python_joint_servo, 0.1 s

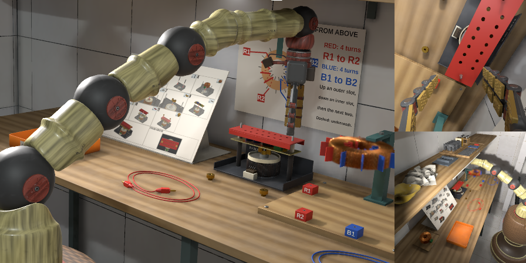R joints 8 54 1 33 0 92 54, 826 -118 167, 0 0 -100, 88 47 0, 90. Torso joints 31. Base. Camera -682 -997 585, 76 60 -25, 63 -77 6
arm.servo_j([0.147, 0.937, 0.010, 0.579, -0.002, 1.611, 0.935])
arm.gripper.move(0.090)
torso.move(0.031)
base.move(0.000, 0.000, 0.000)

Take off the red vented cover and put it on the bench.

arm.servo_j([0.101, 0.906, 0.032, 0.618, 0.001, 1.586, 1.360])
